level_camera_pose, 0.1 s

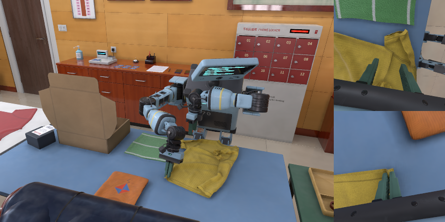R 13 756 925, -18 93 -33, -89 -1 46, 4. L 152 649 1178, -4 100 2, 47 0 88, 48. Base. Camera 1536, 0 41 91, 100 -1 0
R503689481482593467411499546004 L538662545496600502547500588048 B500500500

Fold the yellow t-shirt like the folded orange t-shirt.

R503689481482593467411499546005 L533668548496600502547500588051
